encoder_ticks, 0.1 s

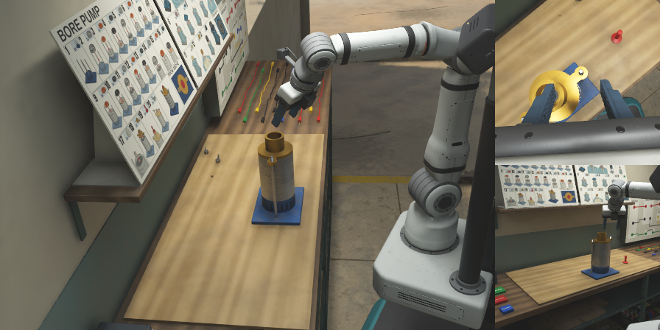R joints -42 -11 99 -25 75 -122, 414 193 268, 49 -11 -87, -24 -97 -1, 58. Torso joints 280. Base. Camera -178 1280 871, 48 -71 -51, -86 -51 -9
1574,1922,3174,1765,2904,662,58,280,0,0,2048

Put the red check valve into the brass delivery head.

1665,1882,3213,1778,2854,582,31,280,0,0,2048
